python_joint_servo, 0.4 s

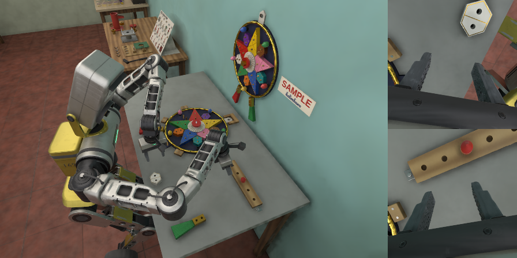R joints 93 25 -84 80 -102 85 50, 571 -103 98, 30 3 -95, 8 -100 0, 57. L joints 124 12 -104 124 116 -67 31, 253 -3 96, -1 0 -100, -95 -31 1, 62. Torso joints 292. Base. Camera 357 -661 900, 8 71 -70, 99 -12 0
right.servo_j([1.619, 0.441, -1.473, 1.398, -1.785, 1.492, 0.870])
right.gripper.move(0.057)
left.servo_j([2.168, 0.203, -1.819, 2.166, 2.032, -1.173, 0.541])
left.gripper.move(0.062)
torso.move(0.292)
base.move(0.000, 0.000, 0.000)

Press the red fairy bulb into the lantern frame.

right.servo_j([1.620, 0.437, -1.474, 1.394, -1.786, 1.494, 0.871])
left.servo_j([2.168, 0.208, -1.820, 2.170, 2.030, -1.172, 0.541])
base.move(0.000, 0.000, -0.118)
